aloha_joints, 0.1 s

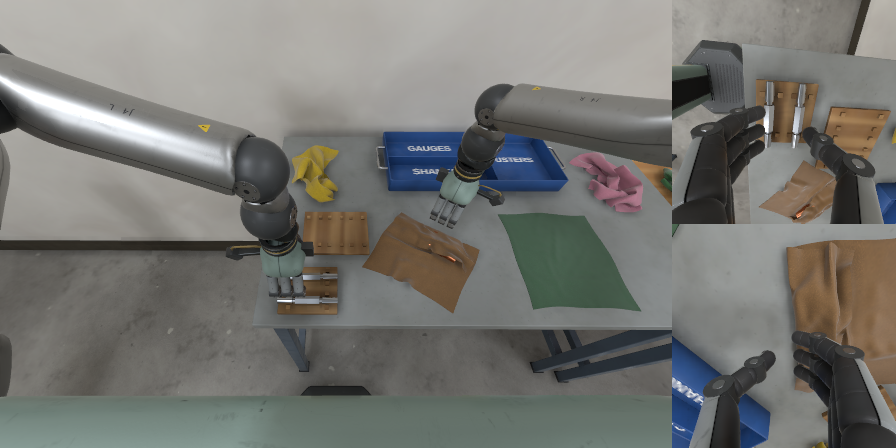R joints 94 39 -114 81 -70 6 -13, 589 -293 67, -1 0 -100, -83 56 1, 20, tips 0 -19 144, 23 18 146, 0 19 146, -23 18 146. L joints 103 25 -112 129 -71 -5 12, 391 92 120, 7 0 -100, 100 1 7, 43, tips 0 31 145, 23 -30 147, 0 -30 147, -23 -30 147. Torso joints 812. Base. Head 0 54. Camera 129 -1 668, 58 0 -81, 0 -100 0
[1.790, 0.437, -1.947, 2.245, -1.241, -0.094, 0.204, 0.34, 0.000, 0.031, 0.145, 0.023, -0.030, 0.147, 0.000, -0.030, 0.147, -0.023, -0.030, 0.147, 1.638, 0.677, -1.982, 1.408, -1.221, 0.112, -0.231, 0.16, 0.000, -0.019, 0.144, 0.023, 0.018, 0.146, 0.000, 0.019, 0.146, -0.023, 0.018, 0.146, 0.812, 0.000, 0.000, 0.000, -0.001, 0.949]

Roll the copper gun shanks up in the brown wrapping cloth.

[1.790, 0.438, -1.947, 2.245, -1.241, -0.094, 0.203, 0.34, 0.000, 0.031, 0.145, 0.023, -0.030, 0.147, 0.000, -0.030, 0.147, -0.023, -0.030, 0.147, 1.616, 0.659, -1.983, 1.375, -1.214, 0.129, -0.243, 0.16, 0.000, -0.020, 0.144, 0.023, 0.018, 0.146, 0.000, 0.018, 0.146, -0.023, 0.018, 0.146, 0.812, 0.000, 0.000, 0.000, -0.003, 0.949]
